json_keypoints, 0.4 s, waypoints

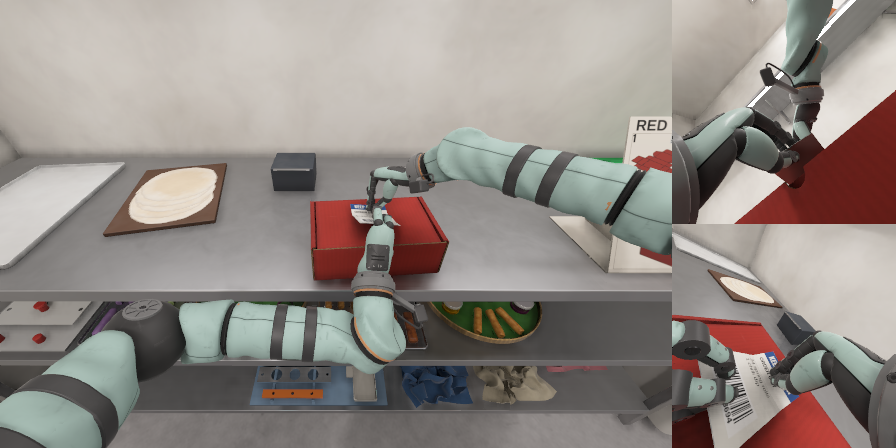R 690 -74 959, 0 33 -94, 78 59 20, 0, tips 11 33 104, 18 40 105, 3 40 104. L 611 -79 978, 97 -8 -21, -21 2 -98, 3, tips 14 -30 104, 20 -44 105, 4 -48 104. Base. Head 0 24. Camera 214 -1 1284, 79 0 -62, 0 -100 0
{"right": {"points": [690.0, -113.3, 1072.1, 681.7, -79.5, 956.8, 697.3, -67.7, 960.9], "thumb": [11.4, 33.2, 104.0], "index": [18.5, 39.7, 104.7], "middle": [3.3, 39.9, 104.0]}, "left": {"points": [494.4, -70.0, 1003.4, 608.8, -79.2, 966.6, 613.7, -79.6, 989.3], "thumb": [13.6, -30.2, 103.9], "index": [19.7, -44.2, 105.0], "middle": [4.3, -47.7, 104.5]}, "base": [0.0, 0.0, 0.000], "head": [0.002, 0.421]}

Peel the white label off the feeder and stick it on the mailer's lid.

{"right": {"points": [689.3, -113.1, 1068.2, 680.6, -79.8, 952.8, 696.5, -67.8, 956.9], "thumb": [17.3, 66.6, 83.8], "index": [15.5, 20.7, 92.6], "middle": [4.3, 30.2, 98.0]}, "left": {"points": [494.5, -69.9, 1003.2, 605.8, -78.9, 952.0, 617.0, -79.8, 1003.5], "thumb": [12.4, -12.0, 104.0], "index": [17.9, -58.0, 106.0], "middle": [3.3, -58.4, 105.5]}, "base": [-0.1, 0.0, 0.000]}
